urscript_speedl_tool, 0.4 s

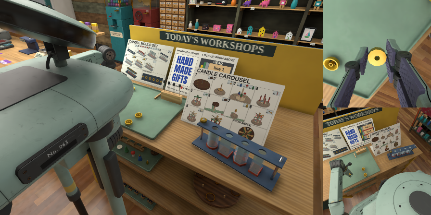R -277 541 917, -1 100 1, -4 1 -100, 29. Base. Camera 652, -1 56 83, 100 2 0

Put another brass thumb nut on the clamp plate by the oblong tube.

speedl(in_tool([0.199, 0.128, -0.053, -0.02, 0.00, -0.43]), a=5)
rq_move(217)
set_base([0.000, 0.000, 0.000])
